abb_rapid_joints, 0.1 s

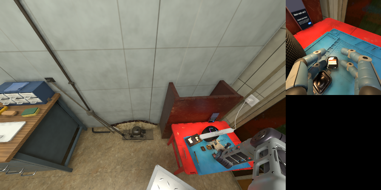R joints 24 101 79 -9 -55 90, 847 -242 31, 79 -22 -57, -27 -96 0, 37, tips 18 -26 146, 18 27 146, -18 27 146, -18 -27 147. Torso joints 491. Base. Camera 239 230 965, 61 35 -71, 50 -87 0
MoveAbsJ [24.4,101.0,78.7,-8.9,-54.8,90.1], vmax, fine, tool0;
g_MoveTo 37.2;
Set_thumb [18.4,-26.2,146.5];
Set_index [18.4,27.0,146.5];
Set_middle [-18.4,26.6,146.5];
Set_ring [-18.4,-26.9,146.7];
Set_torso [491.0];
Set_base [0.0,0.0,0.0];

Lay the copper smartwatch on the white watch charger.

MoveAbsJ [24.4,101.0,78.5,-8.8,-54.6,90.1], vmax, fine, tool0;
g_MoveTo 26.9;
Set_thumb [18.4,-19.2,146.5];
Set_index [18.4,20.0,146.5];
Set_middle [-18.4,19.6,146.5];
Set_ring [-18.4,-19.9,146.8];
Set_base [0.0,0.1,0.0];
